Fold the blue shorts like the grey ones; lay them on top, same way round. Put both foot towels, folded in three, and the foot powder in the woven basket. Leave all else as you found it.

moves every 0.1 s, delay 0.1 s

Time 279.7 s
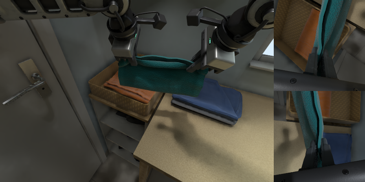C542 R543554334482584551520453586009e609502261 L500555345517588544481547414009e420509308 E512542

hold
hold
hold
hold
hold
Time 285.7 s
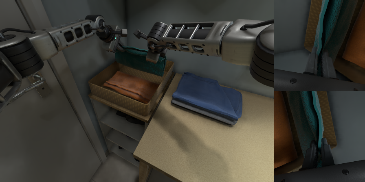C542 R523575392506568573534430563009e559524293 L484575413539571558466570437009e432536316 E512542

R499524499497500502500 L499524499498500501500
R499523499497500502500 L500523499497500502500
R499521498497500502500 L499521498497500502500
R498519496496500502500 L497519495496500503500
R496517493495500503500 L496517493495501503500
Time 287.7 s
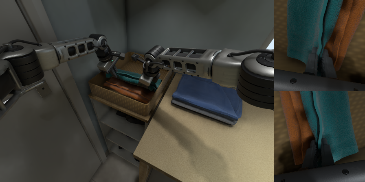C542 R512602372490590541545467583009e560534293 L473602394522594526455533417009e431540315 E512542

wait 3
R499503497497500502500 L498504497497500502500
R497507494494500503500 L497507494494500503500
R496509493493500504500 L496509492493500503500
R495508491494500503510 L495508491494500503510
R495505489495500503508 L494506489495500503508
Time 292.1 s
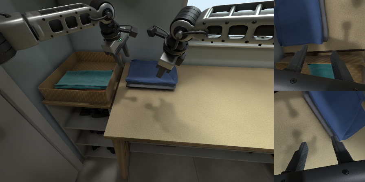C542 R527571357492589546544462581050e583512289 L488571379524593529455537419050e420526312 E512542

B468502423
B470502427
B472502433
B474502440
R499500500 L499500500 B478501448
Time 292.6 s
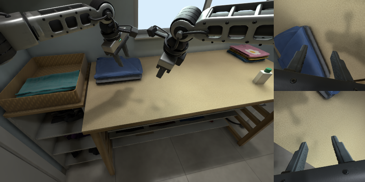C542 R527571357492589546544462581050e583512287 L488571379524593530455537419050e421526313 E512542

B482501457
B487500468
R499500501 L499500500 B491500478
B496500489
R498501501 L498501500 B502500495
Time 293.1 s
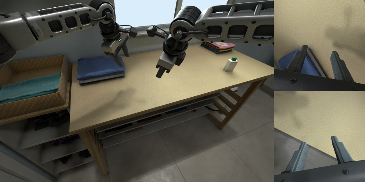C542 R526571357492589546544462581050e584512285 L488571379524593530455537419050e422526313 E512542

L498501501 B511500492
R500501501 B521500482
R503501501 L503501501 B530499472
B539498464
B547498457
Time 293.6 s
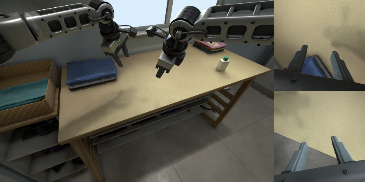C542 R527571357492589546544462581050e584512285 L488571379524592530455538419050e422526313 E512542

B554498451
B560497445
L501500501 B565497441
B568496439
R501500500 B569496438
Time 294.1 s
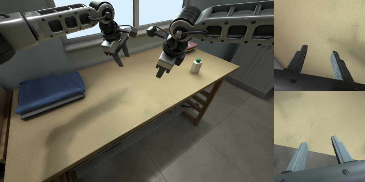C542 R527571357492589546544462581050e582512283 L488571379524593529455537419050e420526307 E512542

B569496437
B568496438
R500500500 B565496440
B561497444
B556497449
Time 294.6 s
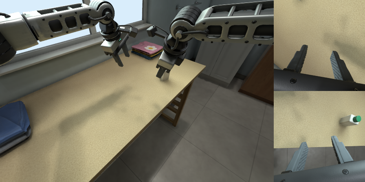C542 R527571357492589546544462581050e582512283 L488571379524593529455537419050e420526308 E512542

B549498456
B541498462
R499499499500500500500 B533499470
L499499498 B524500478
B514500487
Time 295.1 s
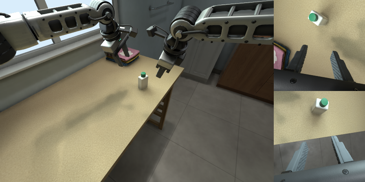C542 R526571357492589545544463581050e584512284 L488572378524593529455537419050e422526312 E512542

R498500499 L498499499
hold
hold
hold
hold
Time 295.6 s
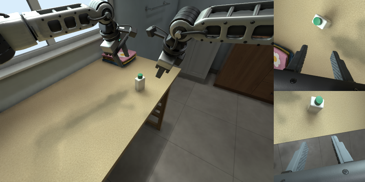C542 R526571357492589545544462581050e584512284 L487571378524593530455537419050e422526313 E512542

hold
R502500497 L501502500499497498500
R505500493 L502504500498494497503
R507500491 L503506500498492496500
R508500489 L504506499497491494500
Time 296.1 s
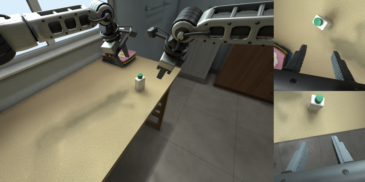C542 R528571355492589546544462581050e586511283 L488573378525592529463537415053e422527313 E512542

R509500488 L504507499497489493500
R510500487 L505508499496488493500
R511500486 L506508500496487493500
R512500485 L506509500496486493503
R512500484 L506510499496486492500
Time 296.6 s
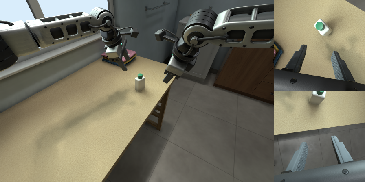C542 R533571347492589546544462581050e594510279 L491577378530591529488534407056e422530313 E512542

R512500484 L505510499496486491500
R513500483 L505510500495485491500
R513500483 L505510500495484491503
R513500483 L506510500496485491500
R512500483 L506510500496485492500
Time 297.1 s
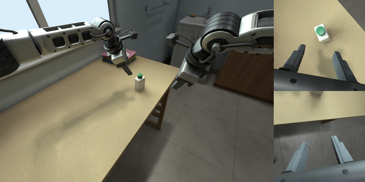C542 R540571338492589546545462581050e602509272 L494583378537588531520525405059e420534312 E512542

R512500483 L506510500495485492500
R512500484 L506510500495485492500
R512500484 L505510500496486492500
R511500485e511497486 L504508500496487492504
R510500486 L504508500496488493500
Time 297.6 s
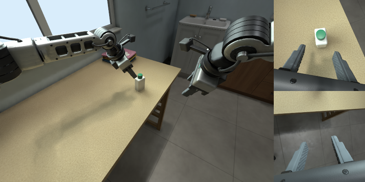C542 R547571329492589546544462581050e609509264 L497588378541584534549511414063e420537312 E512542

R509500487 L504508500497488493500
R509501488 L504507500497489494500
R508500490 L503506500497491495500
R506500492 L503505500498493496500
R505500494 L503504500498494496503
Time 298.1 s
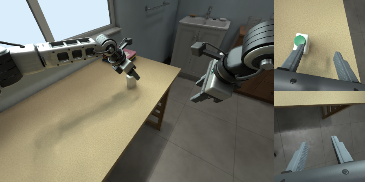C542 R550571323492589546544462581050e614509259 L499591378543582537563502423063e419540312 E512542

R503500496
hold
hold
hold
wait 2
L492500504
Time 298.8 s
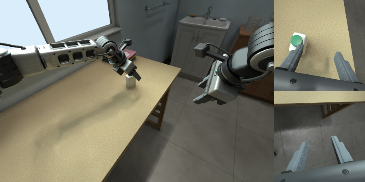C542 R551571322492589545544462581050e615509258 L499591378544582537565500424066e420540312 E512542

L484500509
L477501512
L475501513500501500500
L479501511e494499497
L486502509e497499498
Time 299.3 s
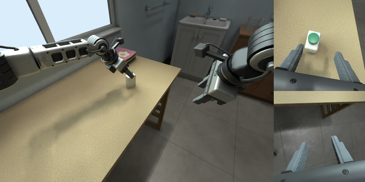C542 R551571322492589545544462581050e615510258 L489592384544582537565500424066e416541310 E512542

L495507508e503502501
L503511506
L504508504
hold
L500500500
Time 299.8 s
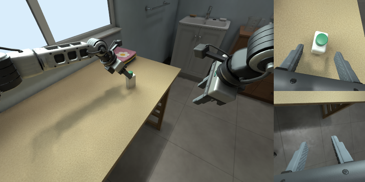C542 R551571322492589545544462581050e615510258 L488595386544582537565500424066e418542311 E512542

hold
L501501500500500500497
L503505502
L505510505500500500497
L508515507
L510517508
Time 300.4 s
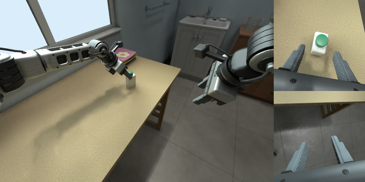C542 R551571322492589545544462581050e615510258 L489598388544582537565500424060e421544312 E512542

L510518508
L509518508500500500495
L508515507
L506512505
L503506503
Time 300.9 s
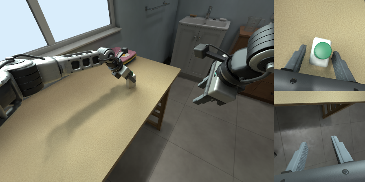C542 R551571322492589545544463581050e615510258 L494607392544582537564500424055e430549314 E512542

L501502501
hold
hold
L500500500500500500497
hold
hold
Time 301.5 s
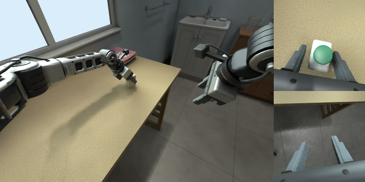C542 R551571322492589545544463581050e615510258 L495608392544582537565500424052e430549314 E512542

L500500500500500500497
hold
L500500500500500500497
hold
L500500500500500500497
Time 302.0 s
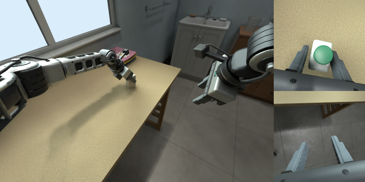C542 R551571322492589545544463581050e615510258 L495608392544582537565500424046e430549314 E512542

hold
L500500500500500500497
hold
L500500500500500500497
hold
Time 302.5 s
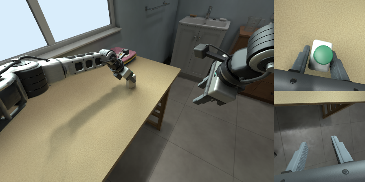C542 R551571322492589545544463581050e615510258 L495608392544582537565500424037e430549314 E512542

L500500500500500500497
hold
L500500500500500500497
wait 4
L498493498
L496486497500499500500
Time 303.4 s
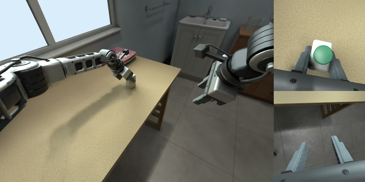C542 R551571322492589545544463581050e615510258 L495608392544582537565500424034e430549314 E512542

R500500500 L493480496500498500500
L492479495500498500500
L491479494500498500500
L490479493500498500500
L486481491500496500500
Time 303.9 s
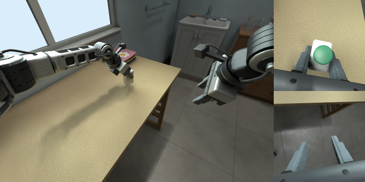C542 R551571322492589545544463581050e615510258 L491598389543582539567500426034e422543312 E512542

L481483489500494500500
L473485487500492500500
L467484484500489500500
L461485481500487500500
L458485479500486500500
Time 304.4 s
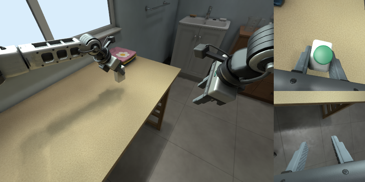C542 R551571322492589545544463581050e615510258 L477589382536582545578500437034e406537304 E512542

L455486478499485500500
L454486478499484500500
L454487478500484500500
L455488479500485500500
L459489480500486500500
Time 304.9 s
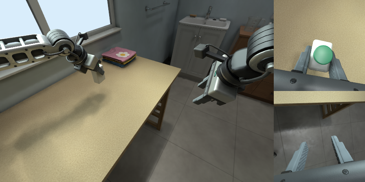C542 R551571322492589545544463581050e615510258 L453582371522582553592500461034e388534289 E512542

L464490482500487500500
L470492486499490500500
L477494489499493500500
L487497494500496500500
L496499498
